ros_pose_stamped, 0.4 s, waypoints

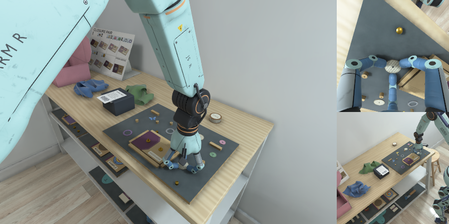R 404 -151 12, 0 0 -100, 30 95 0, 32, tips 0 -24 133, 20 12 133, -21 12 133. Base. Camera 3 -250 483, 78 31 -54, 39 -92 3
pose: {position: {x: 0.4044, y: -0.1512, z: 0.0118}, orientation: {x: -0.152, y: -0.988, z: -0.002, w: 0.001}}
gripper: {position: 0.0320}
thumb: {thumb_x: 0.0000, thumb_y: -0.0236, thumb_z: 0.1328}
index: {index_x: 0.0205, index_y: 0.0120, index_z: 0.1328}
middle: {middle_x: -0.0213, middle_y: 0.0123, middle_z: 0.1327}
base: {forward: 0.0000, left: 0.0000, turn_left: 0.000}

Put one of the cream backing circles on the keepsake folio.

pose: {position: {x: 0.4045, y: -0.1509, z: 0.0144}, orientation: {x: -0.151, y: -0.989, z: -0.002, w: 0.002}}
gripper: {position: 0.0168}
thumb: {thumb_x: 0.0000, thumb_y: -0.0213, thumb_z: 0.1303}
index: {index_x: 0.0151, index_y: 0.0082, index_z: 0.1294}
middle: {middle_x: -0.0153, middle_y: 0.0090, middle_z: 0.1293}
base: {forward: -0.0006, left: 0.0000, turn_left: 0.000}
